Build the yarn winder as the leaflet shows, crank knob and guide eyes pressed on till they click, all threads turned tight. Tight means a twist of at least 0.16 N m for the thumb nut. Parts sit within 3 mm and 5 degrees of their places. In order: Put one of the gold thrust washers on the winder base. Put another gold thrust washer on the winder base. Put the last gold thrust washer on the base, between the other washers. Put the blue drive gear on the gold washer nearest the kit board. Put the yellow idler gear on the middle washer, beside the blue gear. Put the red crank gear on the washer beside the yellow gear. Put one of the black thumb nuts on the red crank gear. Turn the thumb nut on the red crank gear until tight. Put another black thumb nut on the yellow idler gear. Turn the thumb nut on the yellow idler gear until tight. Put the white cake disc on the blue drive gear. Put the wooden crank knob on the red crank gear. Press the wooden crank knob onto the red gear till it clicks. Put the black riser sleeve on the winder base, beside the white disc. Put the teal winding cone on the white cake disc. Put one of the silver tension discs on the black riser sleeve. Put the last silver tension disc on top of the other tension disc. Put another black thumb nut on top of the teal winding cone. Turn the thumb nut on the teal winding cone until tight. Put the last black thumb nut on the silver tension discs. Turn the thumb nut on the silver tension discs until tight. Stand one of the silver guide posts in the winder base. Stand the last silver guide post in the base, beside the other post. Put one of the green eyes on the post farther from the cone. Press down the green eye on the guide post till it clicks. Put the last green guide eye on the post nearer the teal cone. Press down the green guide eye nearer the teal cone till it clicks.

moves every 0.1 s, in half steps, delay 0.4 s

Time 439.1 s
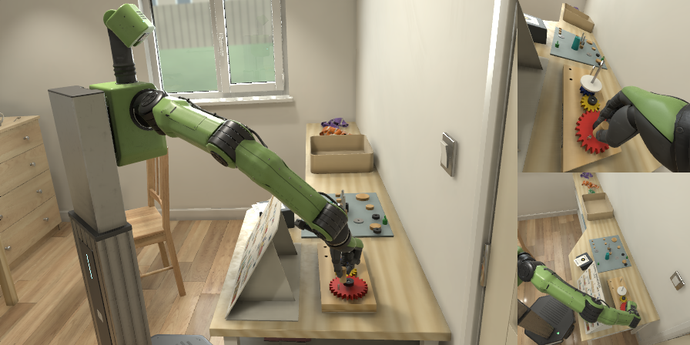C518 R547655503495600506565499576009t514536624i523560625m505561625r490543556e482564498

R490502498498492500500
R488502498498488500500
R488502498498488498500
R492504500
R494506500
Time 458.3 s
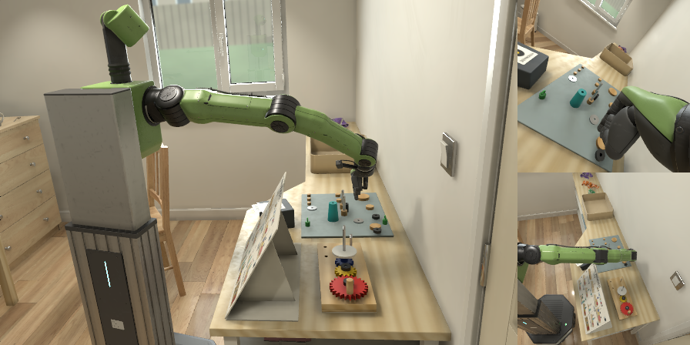C518 R575644599500600504510496599000t521544580i517547624m506544574r490540566e514562564

Rt500477498i505514496m502528504
Rt500490497i503507498m501514499
hold
hold
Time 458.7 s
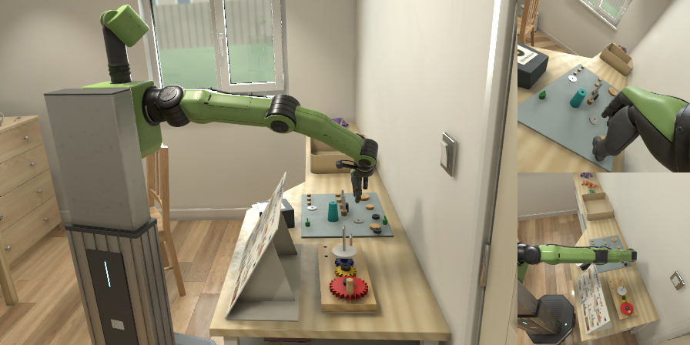C518 R575644599500600504510496599055t516512625i518590628m505573621r490540566e514562564

hold
hold
hold
hold
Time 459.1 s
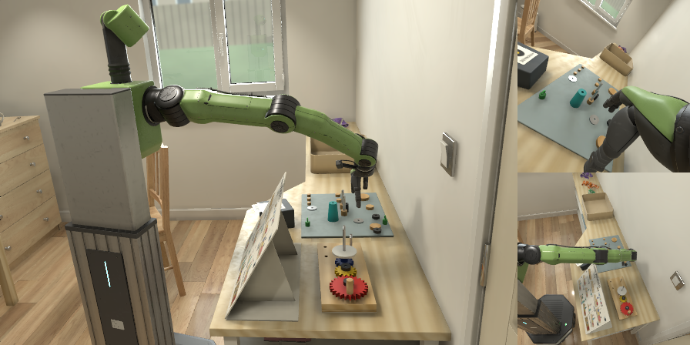C518 R575644600500600504510496599096t515488623i524606624m506605625r490540566e514562564

R517502514505510491500t500504501i500498500m500498500
R535504531511520481500t500516502i500490501m500490500
R544504541515526477500t500518502i500487501m500488500
R544504541515526477500t500514500i500487500m500488500
R543500538513528477500t500511500i500488500m500488500
R540498539513528477500t500513500i500488500m500488500
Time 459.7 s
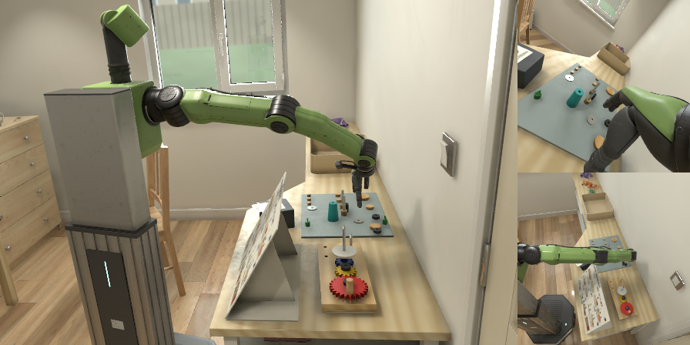C518 R579645603507600507516492598094t515493624i524602625m506603625r490540566e514563563

R540496539513528477500t500516500i500487500m500488500
R536494538513528477500i500488500m500488500
R534490537512528479500t500503500i500490500m500488500
R531488538512530479500t500502500i500495500m500495500
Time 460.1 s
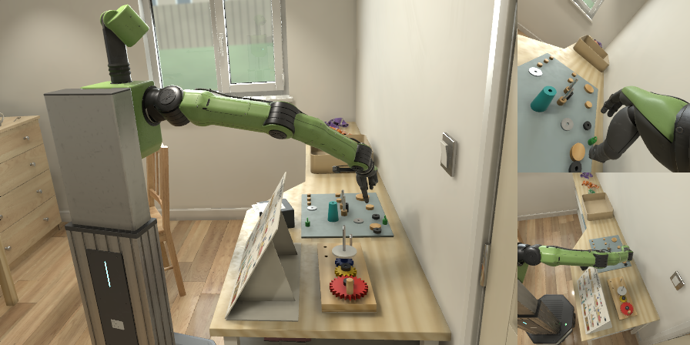C518 R587645610522597513531481593063t515509624i524587625m506588625r490540566e513566561

R531484538512530479500i500497500m500495500
R530480537509532480500t500504499m500499499
R528476536508532482500t500501500m500498500
R523472536509534484500t500505499i500497499m500497499r500500499
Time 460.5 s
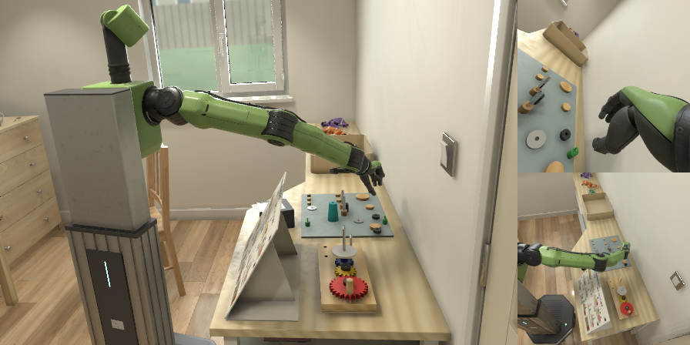C518 R595643617539591515544467583036t515521625i524572625m506573625r490540566e512571560

R521468537507536488500t500499500i500499500m500501500r500501500
R518464538506536490500i500501500m500500501
R516460537504536493500m500501501
R514456536504536497500i500501500
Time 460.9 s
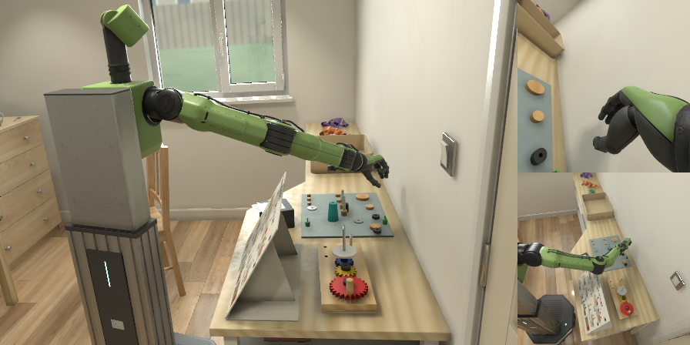C518 R601639625553584510557455569032t515524624i524570625m506571625r490540566e510578561

R511454534503538502500
R507452532502536508500
R500458528501534514500
R493468524501532519500
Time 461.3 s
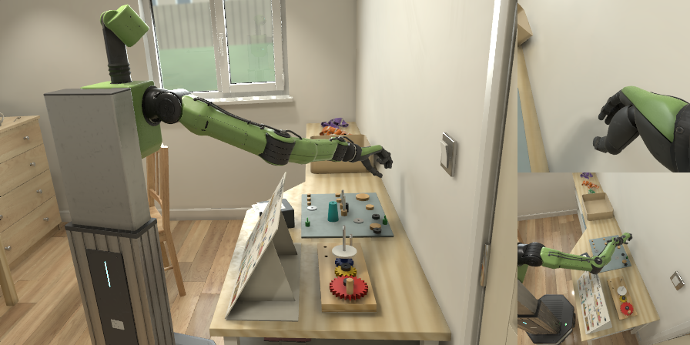C518 R605631632560580499569449551032t515523624i524571625m506571626r490541566e509587567

R482488524502528524500
R473510528502524529500
R459536532501518531500
R449556533500514532500
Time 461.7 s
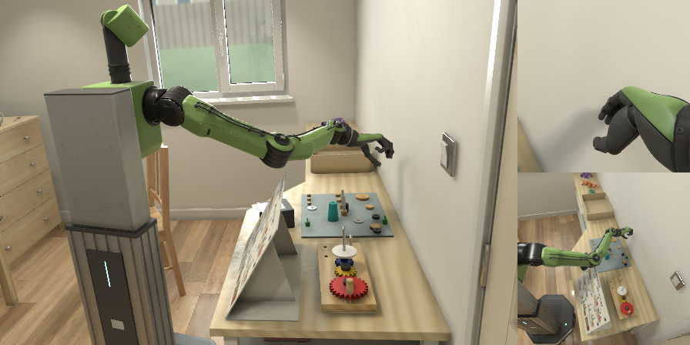C518 R605623638550585485585456529032t515523624i524571625m506571626r490541566e508594585

R443574532499512530500
R442582529499508527500
R442586522499506522500
R445584517498504520500
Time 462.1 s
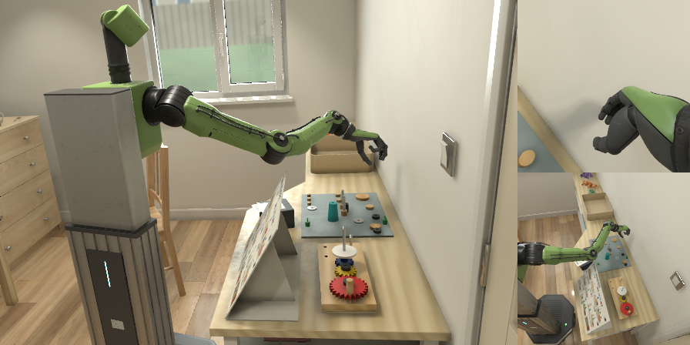C518 R598627644531593480595472517032t515523624i524571625m506571626r490541566e507595596

R447582509497502514500
R452580503496500511500
R461570496497500510500
R473560492497498505500
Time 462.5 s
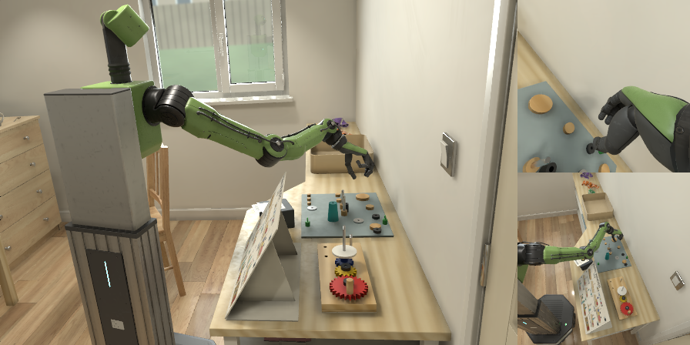C518 R584646649511597478599492511032t515523624i524571625m506571626r490541566e502602604

R480548491498496503500
R487538490496496503500
R494520494
hold
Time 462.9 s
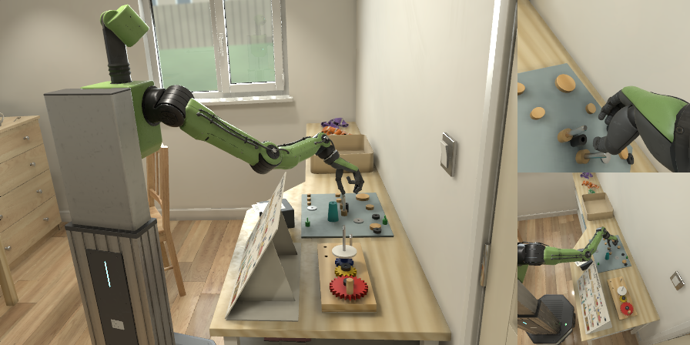C518 R576660649504597476599498511032t515523624i524571625m506571626r490541566e499606604

hold
hold
R498510503500496500500
R498520508500490500500
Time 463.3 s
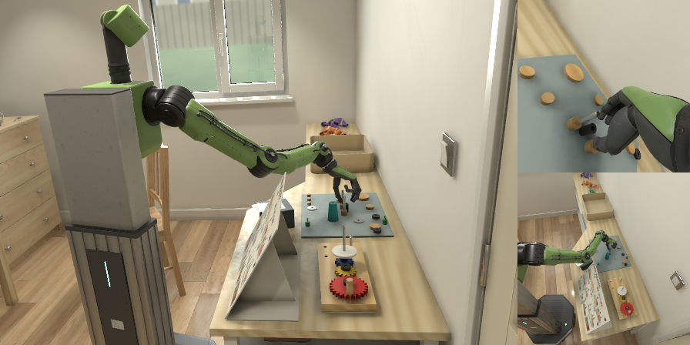C518 R574666647504597474599500514032t515523624i524571625m506571626r490541566e497609603

R497526510500488500500
R498522508500490500500
R499518506500492500500
R500514504500494500500
R498508503500496500500
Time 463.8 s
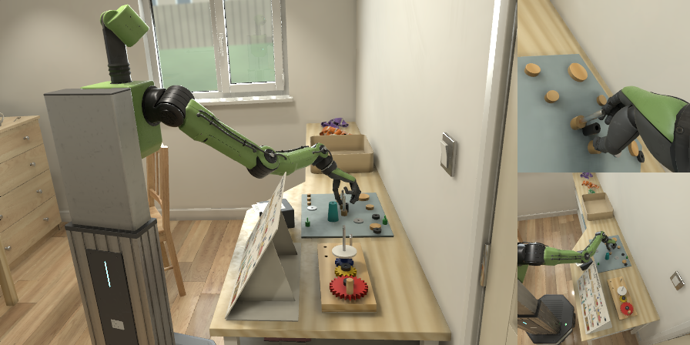C518 R574669648505597474598500518032t515523624i524571625m506571626r490541566e496610603

R499504502
hold
Rt500503500i500497500m500495499
Rt500504500i500496500
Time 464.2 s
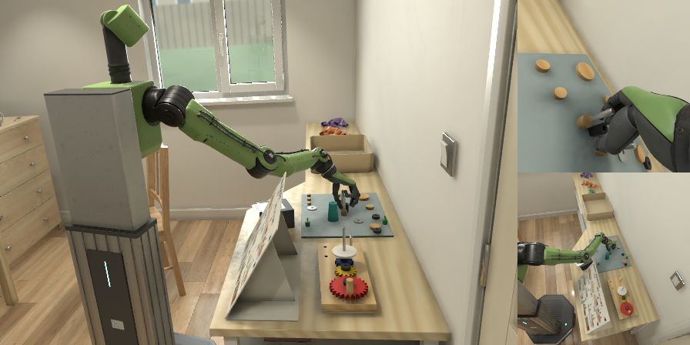C518 R574672649506597475597500523032t515523624i524571625m506571626r490541566e495610604

Ri500496500m500495500
Rt500503500i500496500m500496500
Rt500503500i500496500m500496500
Rt500503500i500496500m500495500
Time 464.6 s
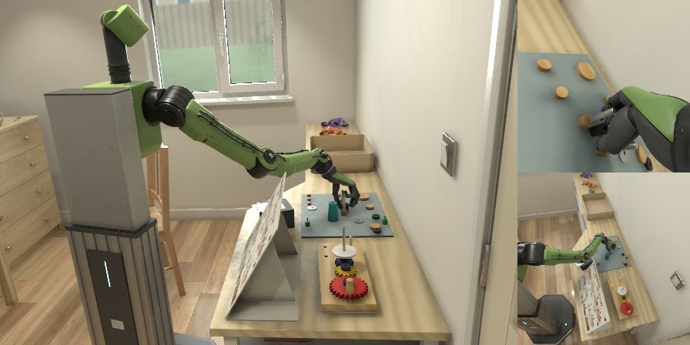C518 R574673649506597475597500523029t515525624i524569625m506568625r490541566e495610605

Rt500503500i500496500m500496500
Rt500503500i500496500m500496500
Rt500504500i500496500m500495500
Rt499499500i500495500m501500500
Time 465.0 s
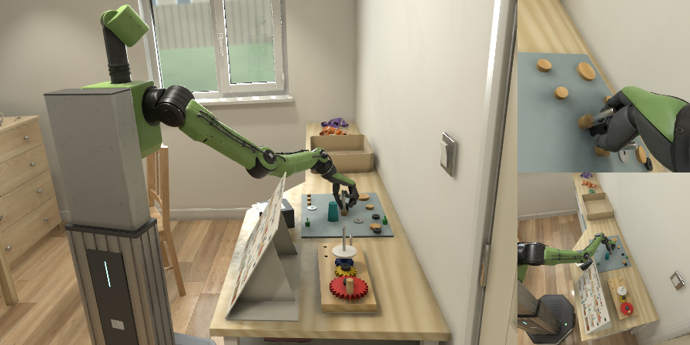C518 R574673649506597475597500523020t515529624i524564625m506563625r490541566e495610605

Ri500497500m500501500
Rt500509498i499498499m500496498r500500499
Rt502518495i499496498m499492497r500500497
Rt502514496i499497498m500494497
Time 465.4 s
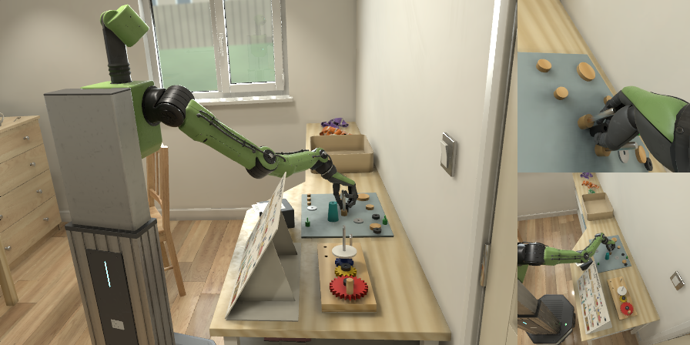C518 R574673649506597475597500523014t516530625i524560625m506559626r490541566e495610605

R500498500t502514496i499495498m500492497r500500497
R500492500500502500500i499494498r500500497
R500486500500504500500
R500476500500506500500r500500497
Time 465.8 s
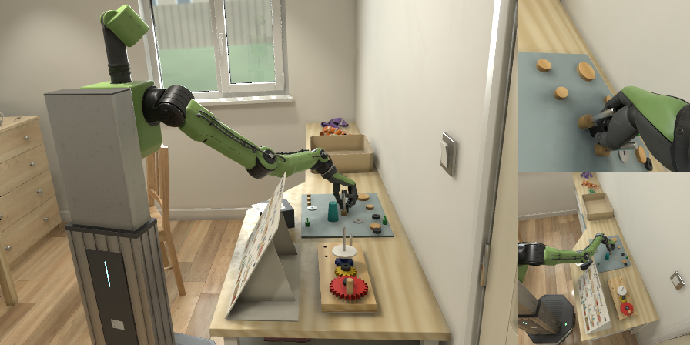C518 R574673649506597475597500523012t515532624i524559625m506559625r490541564e495610605

R500472500500508500500m499492496
R500480500r500501497
hold
hold
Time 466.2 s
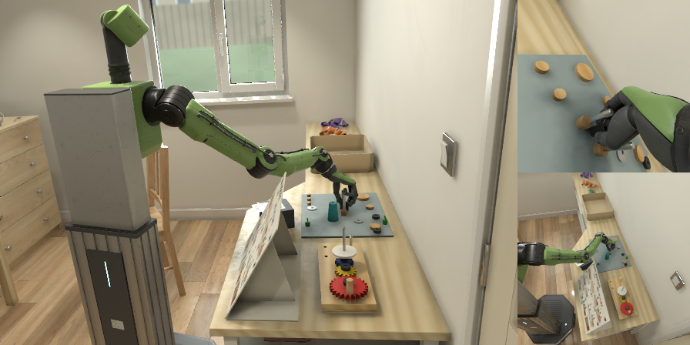C518 R574671649505597475598500522012t516532624i524558625m507559626r490541561e495610604

R520472497497498496500r500501498
R541444493496496495500
R557422488495496493500
R559420485493494492500
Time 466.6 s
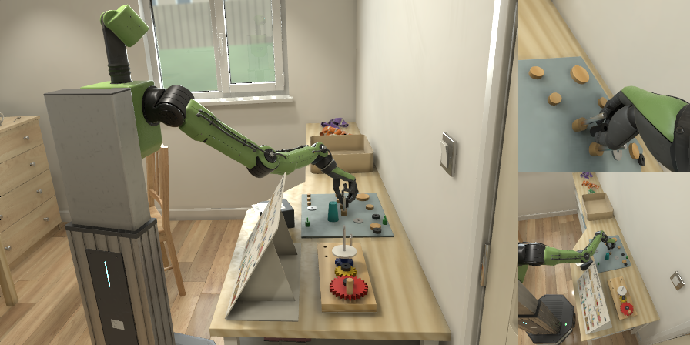C518 R574668649505597475598500519012t516532624i524558625m506559625r490542558e496609604

R563414478493492487500
R561412473494490483500
R562412468493488480500
R560416463492486477500
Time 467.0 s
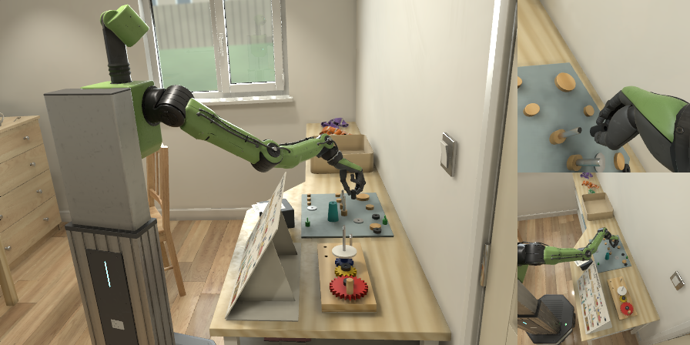C518 R582656648509596472598497521012t516532624i524558625m506559625r490543556e499605605

R558422459491484472500
R552432456490482469500
R545448457490480469500
R536468461489478471500
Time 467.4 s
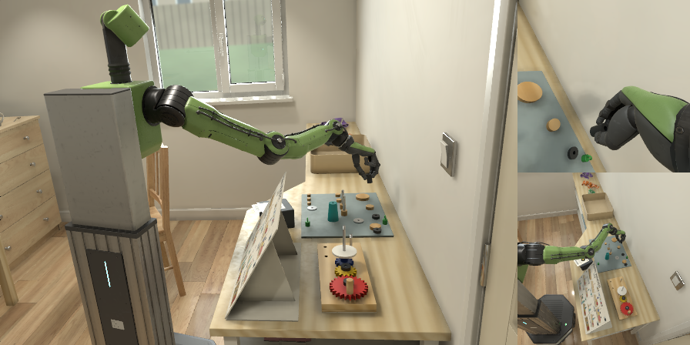C518 R596639642522592468595487529012t516532624i524558625m506559625r490543556e505598603

R521492466487474474500
R512510470488470477500
R503528470489468482500
R500538468489466487500
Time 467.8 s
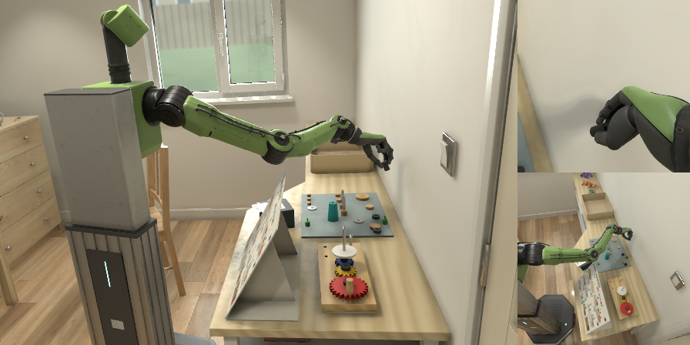C518 R607626633545583466586470542012t516532624i524558625m506559625r490543556e508594592

R496546466489464491500
R495546465490462497500
R490546460490462501500
R489542455489462503500
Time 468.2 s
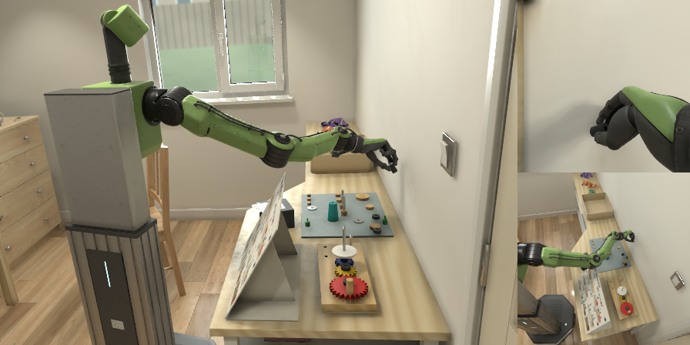C518 R610628627563572472570463562012t516532624i524558625m506559625r490543556e509592578

R485538453488462505500
R484534452489464508500
R480528450488464509500
R477524448489464512500
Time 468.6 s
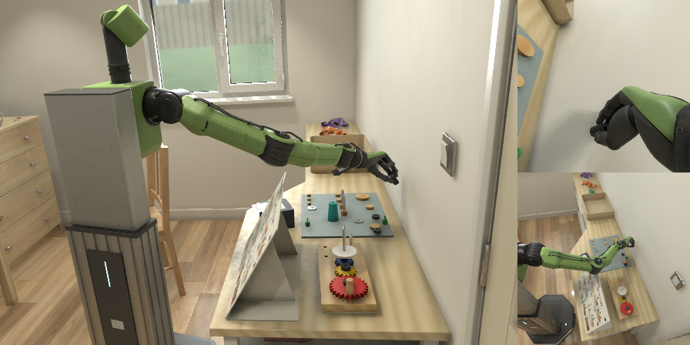C518 R609637620571569484550467580012t516532624i524558625m506559625r490543556e508588567

R473520446488466514500
R469518446488466514500
R464514445487466515500t500514496r500501500
R461510443487466515500
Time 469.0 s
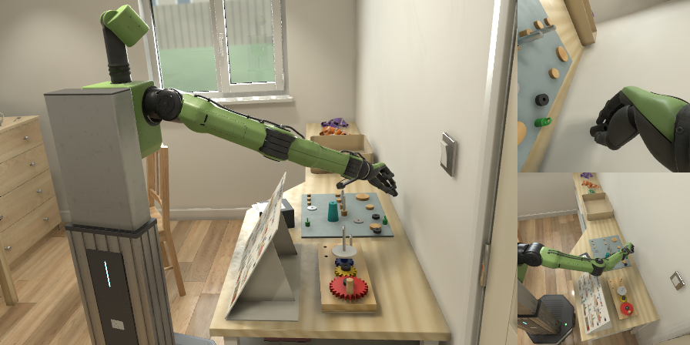C518 R606644610570572497528477593012t516532624i524558625m506559625r490543556e509582560

R458506440487466515500t500516495i498494498m499491496
R455502441487468515500t501518494i498493498m499490496
R452500439486468517500t501520493i498492497m499489495
R447498438486468517500
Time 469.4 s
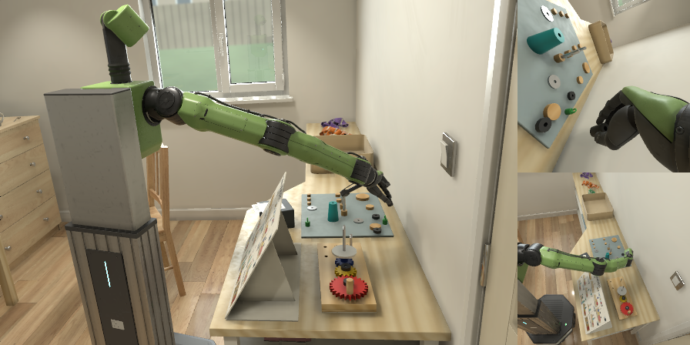C518 R599648599562578506507487599012t516532624i524558625m506559625r490543556e509577557

R444496436487468518500
R440494434486468520500
R439494433486468520500
R437494437486470520500
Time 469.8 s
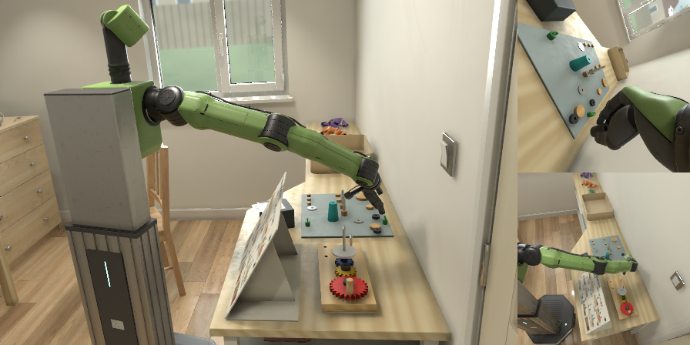C518 R588649585549587512481497598011t515532624i523558625m505559625r490544556e510572555

R438498442489474519500
R443502450493480517500
R452512464497488514500
R463516477499494511500t501517495i499493498m500491496
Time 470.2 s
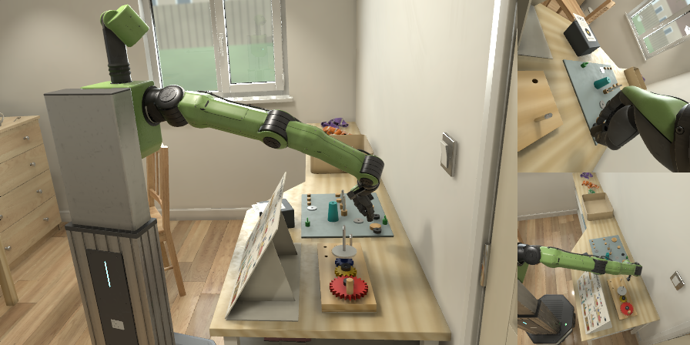C518 R578648574536592513463501593011t515532624i523558625m505559625r490544556e510571554

R478512490t500513496i499495499m500492497
Ri499495498
hold
R500500500
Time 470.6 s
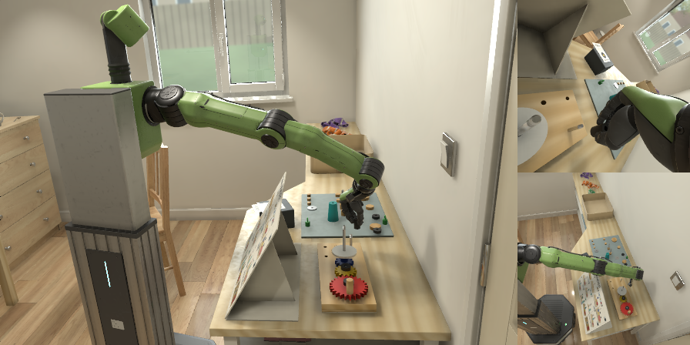C518 R567649564524596513451500587011t515532624i523558625m505559625r490544556e509570552

hold
R495502497
R490502497501500503500
R490504497
